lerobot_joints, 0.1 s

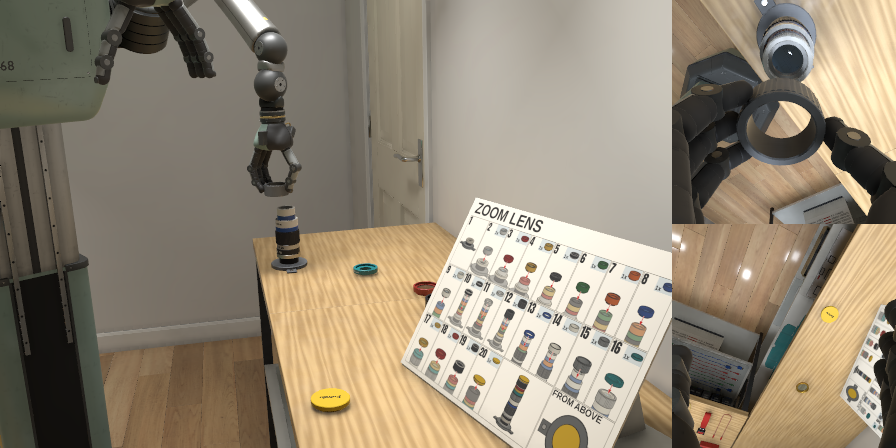R joints 135 -2 -116 82 -71 48 81, 515 46 1348, 0 0 -100, 0 100 0, 126, tips 0 -75 145, 23 74 147, 0 74 147, -23 74 147. L joints 54 134 -100 135 -47 -5 -72, 96 522 1059, 0 -1 -100, 93 37 0, 53, tips 0 34 145, 23 -29 147, 0 -37 147, -23 -28 146. Torso joints 924. Base. Camera 1449 -395 1363, -76 61 -24, 64 77 -5
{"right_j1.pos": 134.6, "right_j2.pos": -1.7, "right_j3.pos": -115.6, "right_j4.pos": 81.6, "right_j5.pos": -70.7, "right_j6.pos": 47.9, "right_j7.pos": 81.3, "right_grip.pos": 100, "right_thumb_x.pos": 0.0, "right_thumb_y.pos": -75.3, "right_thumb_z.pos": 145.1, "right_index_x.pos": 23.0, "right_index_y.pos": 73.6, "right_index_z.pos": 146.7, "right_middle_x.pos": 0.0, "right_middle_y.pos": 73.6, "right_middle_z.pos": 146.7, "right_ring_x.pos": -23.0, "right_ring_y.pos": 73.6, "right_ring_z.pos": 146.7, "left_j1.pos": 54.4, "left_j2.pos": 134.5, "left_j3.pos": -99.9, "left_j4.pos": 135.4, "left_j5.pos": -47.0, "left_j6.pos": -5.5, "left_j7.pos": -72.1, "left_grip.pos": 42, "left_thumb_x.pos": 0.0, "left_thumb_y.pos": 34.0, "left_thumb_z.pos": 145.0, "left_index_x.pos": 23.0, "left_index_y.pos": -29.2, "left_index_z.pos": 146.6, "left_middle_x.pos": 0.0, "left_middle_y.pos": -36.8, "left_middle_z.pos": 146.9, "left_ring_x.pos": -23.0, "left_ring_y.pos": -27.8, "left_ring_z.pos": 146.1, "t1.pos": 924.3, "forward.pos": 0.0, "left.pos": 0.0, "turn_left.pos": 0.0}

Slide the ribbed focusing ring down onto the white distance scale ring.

{"right_j1.pos": 134.6, "right_j2.pos": -1.8, "right_j3.pos": -115.6, "right_j4.pos": 81.6, "right_j5.pos": -70.8, "right_j6.pos": 47.9, "right_j7.pos": 81.4, "right_grip.pos": 100, "right_thumb_x.pos": 0.0, "right_thumb_y.pos": -75.3, "right_thumb_z.pos": 145.1, "right_index_x.pos": 23.0, "right_index_y.pos": 73.6, "right_index_z.pos": 146.8, "right_middle_x.pos": 0.0, "right_middle_y.pos": 73.6, "right_middle_z.pos": 146.8, "right_ring_x.pos": -23.0, "right_ring_y.pos": 73.6, "right_ring_z.pos": 146.8, "left_j1.pos": 54.2, "left_j2.pos": 133.0, "left_j3.pos": -100.9, "left_j4.pos": 131.5, "left_j5.pos": -46.3, "left_j6.pos": -4.1, "left_j7.pos": -74.2, "left_grip.pos": 31, "left_thumb_x.pos": 0.0, "left_thumb_y.pos": 23.0, "left_thumb_z.pos": 142.7, "left_index_x.pos": 23.0, "left_index_y.pos": -24.4, "left_index_z.pos": 145.8, "left_middle_x.pos": 0.0, "left_middle_y.pos": -27.1, "left_middle_z.pos": 145.9, "left_ring_x.pos": -23.0, "left_ring_y.pos": -23.8, "left_ring_z.pos": 145.4, "t1.pos": 924.3, "forward.pos": 0.1, "left.pos": 0.0, "turn_left.pos": 0.0}
